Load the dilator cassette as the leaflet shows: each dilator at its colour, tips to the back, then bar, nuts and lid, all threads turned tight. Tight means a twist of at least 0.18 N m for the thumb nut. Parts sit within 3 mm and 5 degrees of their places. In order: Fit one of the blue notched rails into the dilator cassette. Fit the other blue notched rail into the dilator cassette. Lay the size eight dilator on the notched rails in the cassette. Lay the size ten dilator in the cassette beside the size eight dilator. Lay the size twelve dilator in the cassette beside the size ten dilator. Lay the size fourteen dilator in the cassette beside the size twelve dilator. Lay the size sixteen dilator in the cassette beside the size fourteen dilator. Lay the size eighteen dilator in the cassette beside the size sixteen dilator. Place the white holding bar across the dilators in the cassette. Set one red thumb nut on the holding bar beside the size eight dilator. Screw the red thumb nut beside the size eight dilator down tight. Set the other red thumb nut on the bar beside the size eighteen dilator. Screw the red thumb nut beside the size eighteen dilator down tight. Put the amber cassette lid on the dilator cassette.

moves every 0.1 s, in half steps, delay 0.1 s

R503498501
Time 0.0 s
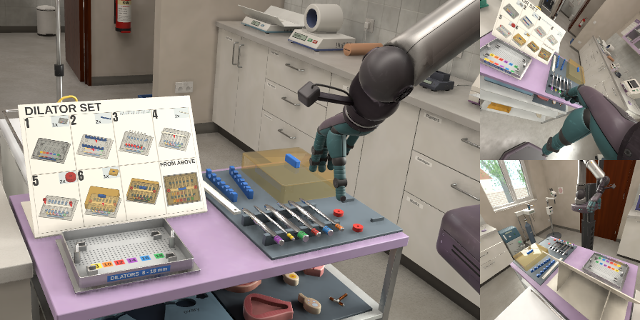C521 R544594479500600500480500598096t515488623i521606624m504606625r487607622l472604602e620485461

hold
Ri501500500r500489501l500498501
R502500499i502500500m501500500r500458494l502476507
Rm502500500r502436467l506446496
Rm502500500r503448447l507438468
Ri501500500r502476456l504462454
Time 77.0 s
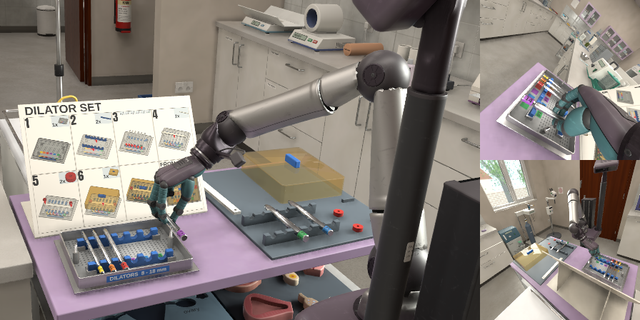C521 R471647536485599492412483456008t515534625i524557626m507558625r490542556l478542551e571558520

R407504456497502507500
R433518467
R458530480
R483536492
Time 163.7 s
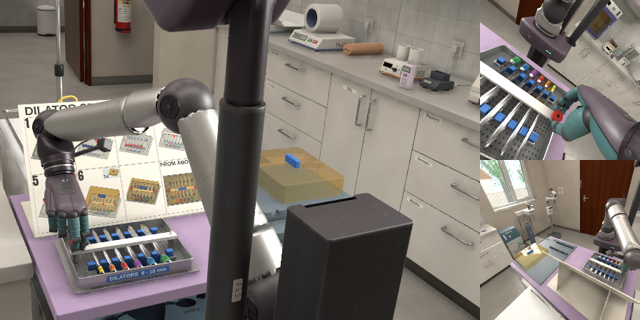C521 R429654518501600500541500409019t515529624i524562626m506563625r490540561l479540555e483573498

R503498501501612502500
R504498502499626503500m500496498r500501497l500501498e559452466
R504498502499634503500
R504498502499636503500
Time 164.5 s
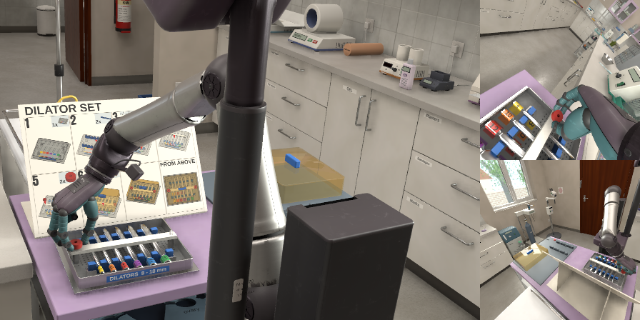C521 R429654518501600500410501457019t514530624i524563626m506564625r490542556l478542551e504556480

R500494500501624502500
R497494499503610501500
R494494499503594501500
R494494499503580501500
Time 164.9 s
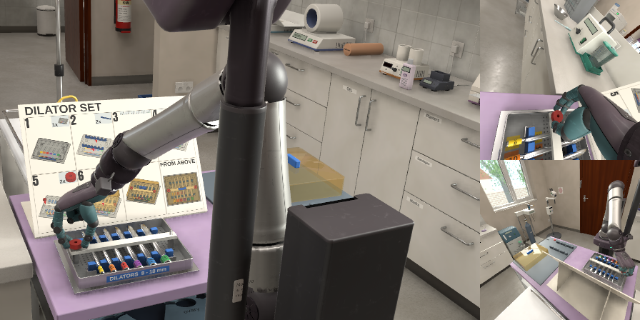C521 R429654518501600500403501524019t514529624i524562625m506563624r490542556l478542551e510552467

R497494499501570502500
R498494501501564502500t503512497m500497499r499501499
R501494502501562502500
R502494503501560502500
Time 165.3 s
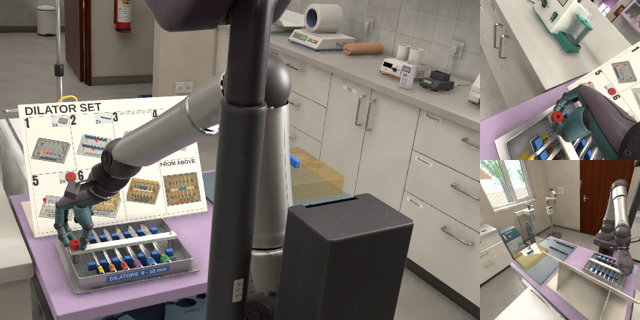C521 R428654518501600499417501556019t514528624i524561625m506562624r490543556l478542551e510551462

R502494503501562502500e470504450
R502494503503568501500
R501494502502576499500
R503494501502588499500
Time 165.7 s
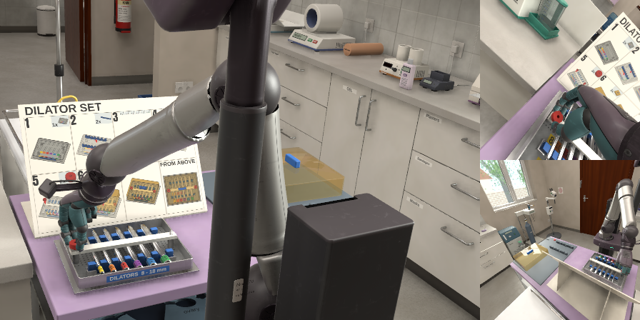C521 R428654518500600499449501586019t514528624i524561625m506562625r490543556l478542551e503552452

R503496498502604499500
R501498494502618499500
R500500493502630499500
R500502493502634499500
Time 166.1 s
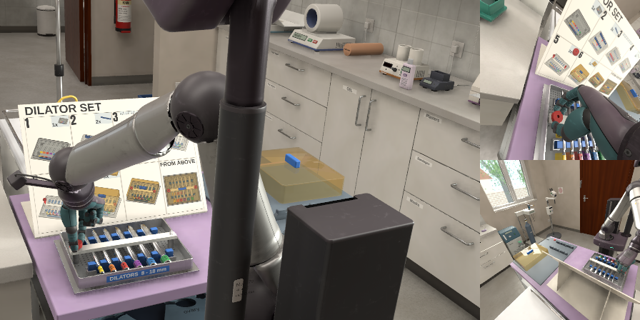C521 R429654518499600500511500599019t514529624i524562625m506563625r490543556l478542551e488559441

R501502494502636499500t504510498
R502502496500636500500
R502500499497636499500
R502500499497636499500
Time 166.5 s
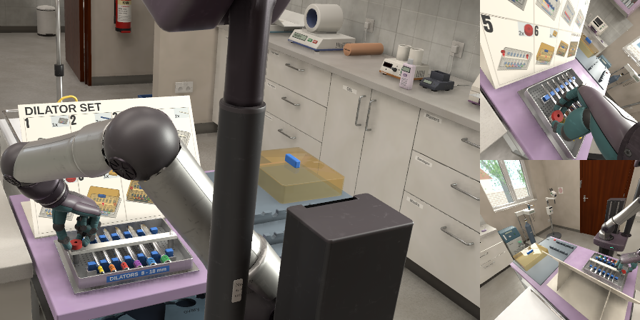C521 R428654518499600502579500561019t515530624i524563626m506564625r490543556l478542551e468572439

R503500501496626501500
R503500501497614499500
R504498499496590501500
R504500499497568499500
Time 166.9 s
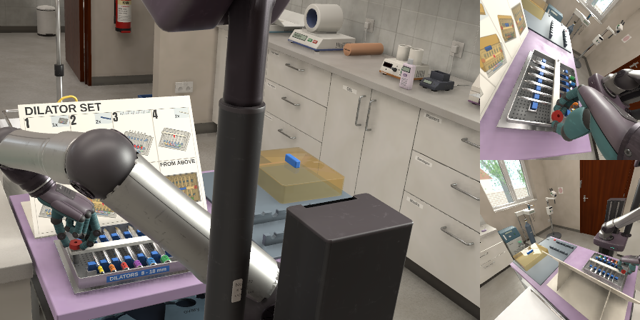C521 R428654518500600502600500503019t514530624i524563626m506564625r490543556l478542551e457580447

R504500499496540501500
R502500499497520499500
hold
hold
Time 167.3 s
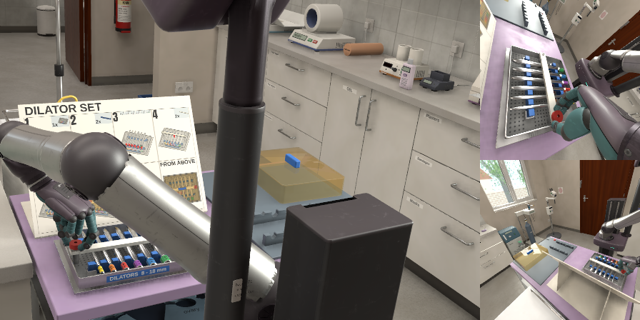C521 R429654518500600501598500479019t515530624i524563626m506564625r490543556l478542551e454584453

hold
R503498498498486501500t502506499i499495499m500497499
R503498498498468501500t500501500i500499500m500499500
R503496498500440500500t500498500i500502500m500502500
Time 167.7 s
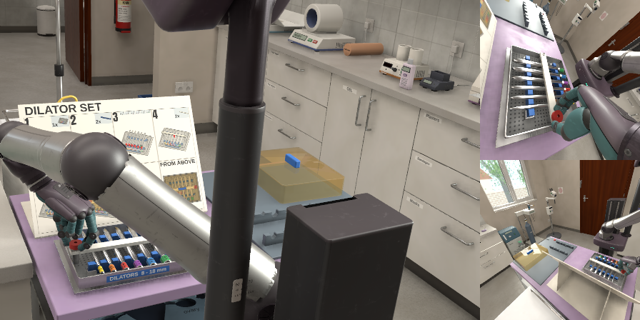C521 R429654518500600500599500486020t515529624i524563626m506564625r490543556l478542551e455583452

R502496499500416500500t500497500i500504500m500504500
R502496499500394500500t500494500i500508500m500508500r500499501l500499501
R502496496500378500500t500494500i500508499m500507500r500499502l500500503
R501498494502366499500t500496500i500505499m500504500r500498506l500499504
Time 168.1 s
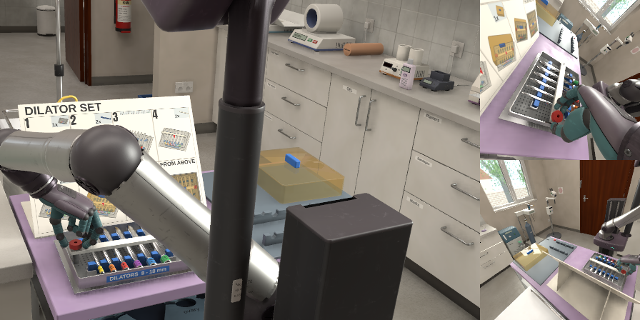C521 R428654518500600500595500532030t515525624i524569626m506569625r490542556l478542552e459578446

R500498493502362499500t500499500i500501500r500499504l501498506
R500498493502362499500r500499507
R501496494500362500500l500499502
R503494498500362500500r500499503l500500502
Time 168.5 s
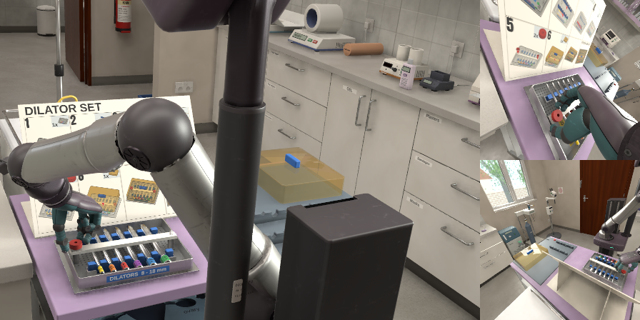C521 R428654517500600500533500594035t515522624i524572626m506572625r490541564l478540558e482562439

R504492499500364500500r500500502
R503490505501376502500
R503490508501390502500l501499501
R504492509501408502500
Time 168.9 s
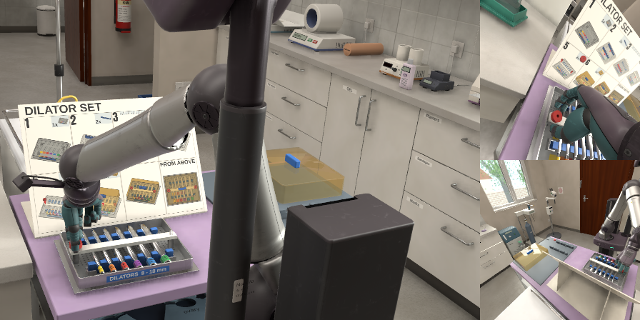C521 R428653518501600500459501591034t515522624i524572626m506572625r490541566l478540559e502553450

R503494508501422502500
R502496506501432502500
R501498502501436502500
R502498499500438500500
